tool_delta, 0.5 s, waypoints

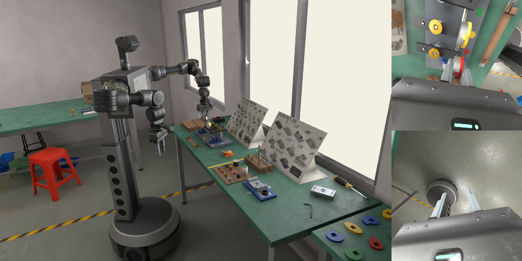R -225 592 1262, 0 100 0, -34 0 -94, 41. L 27 665 1938, 0 100 0, -94 0 -35, 18. Base. Camera 810, -3 36 93, 100 7 0

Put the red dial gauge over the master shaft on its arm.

R500500500500500500500 L499500526500500501482 B500500500
